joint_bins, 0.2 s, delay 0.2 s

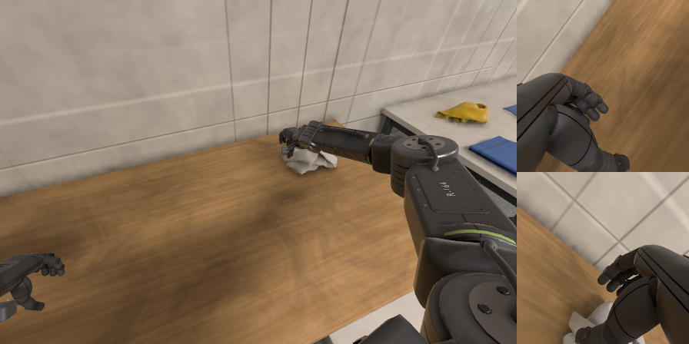R joints 73 55 -94 58 51 -20 48, 682 -475 906, 30 -7 -95, 93 -20 30, 52, tips 13 7 105, 18 71 105, 3 72 105, -11 72 103, -23 74 92. L joints 83 64 -97 119 57 -49 40, 497 198 952, 0 0 -100, -90 44 0, 49, tips 12 -8 105, 18 -70 105, 3 -70 105, -10 -70 102, -23 -73 92. Torso joints 751. Base. Head -30 42. Camera 127 -42 1428, 64 -37 -67, -50 -87 0

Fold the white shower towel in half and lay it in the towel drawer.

133 125 122 120 147 127 113 162 128 128 128 128 128 128 128 128 128 128 128 128 128 128 128 128 128 128 128 128 128 128 156 128 128 128 128 128 128 128 128 128 128 128 128 128 128 128 128 128 128 128 128 128
